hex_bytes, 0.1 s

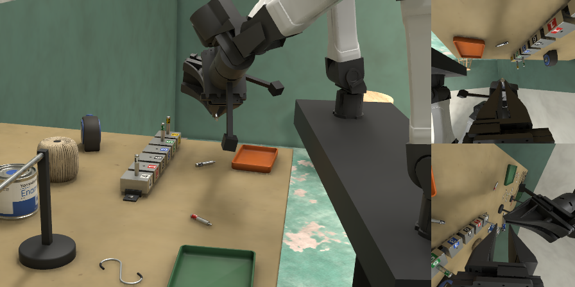R 14 324 1178, -32 33 -89, 8 -93 -37, 24. L 15 327 1143, -16 53 83, -98 0 -19, 7. Camera 461, 1 32 95, 100 -4 0

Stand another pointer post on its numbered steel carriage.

80C7FC81F800800800AF3800800800800800800FFF
